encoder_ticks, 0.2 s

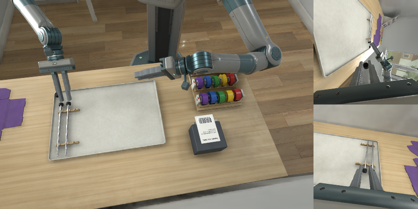R joints 71 59 -86 115 -139 43 48, 699 -244 51, 69 33 -64, 43 -90 0, 22. L joints 44 50 -50 124 -93 42 85, 541 51 133, 24 -89 -39, 36 -30 89, 19. Torso joints 652. Base. Camera 948 240 786, -42 -11 -90, -29 96 2
2857,2718,1069,3354,462,2537,2599,22,2553,2615,1484,3463,993,2529,3016,19,652,0,0,2048

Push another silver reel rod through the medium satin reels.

2857,2717,1069,3354,462,2538,2599,22,2481,2738,1530,3516,1064,2471,3135,0,652,0,0,2048
